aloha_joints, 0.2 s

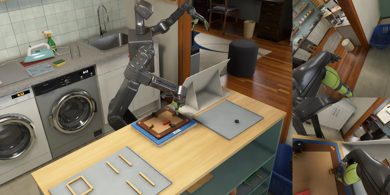R joints 62 110 -91 111 131 -65 -105, 208 -435 62, -1 0 -100, 6 100 0, 9, tips 15 30 124, 16 63 126, 6 44 68, -10 40 60, -21 39 54. L joints 75 56 -35 100 65 -102 29, 508 338 331, 0 0 -100, -100 0 0, 96, tips 15 12 123, 21 -106 124, 4 -106 125, -13 -107 122, -28 -104 102. Torso joints 462. Base. Camera -5 -1944 1061, 2 86 -50, 100 -5 -6
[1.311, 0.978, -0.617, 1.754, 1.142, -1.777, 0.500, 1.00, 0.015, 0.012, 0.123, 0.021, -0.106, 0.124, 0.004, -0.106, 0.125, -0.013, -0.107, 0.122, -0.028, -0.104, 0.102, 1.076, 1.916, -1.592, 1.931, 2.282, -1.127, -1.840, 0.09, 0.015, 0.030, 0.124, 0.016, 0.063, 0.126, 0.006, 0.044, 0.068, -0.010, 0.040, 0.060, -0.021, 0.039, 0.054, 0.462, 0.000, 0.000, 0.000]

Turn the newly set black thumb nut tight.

[1.310, 0.978, -0.617, 1.754, 1.141, -1.776, 0.501, 1.00, 0.015, 0.012, 0.123, 0.021, -0.106, 0.124, 0.004, -0.106, 0.125, -0.013, -0.107, 0.122, -0.028, -0.104, 0.102, 1.071, 2.016, -1.648, 1.999, 2.340, -0.907, -1.677, 0.00, 0.017, 0.041, 0.121, 0.017, 0.050, 0.121, 0.006, 0.044, 0.065, -0.010, 0.041, 0.058, -0.021, 0.040, 0.053, 0.462, 0.000, 0.000, 0.000]
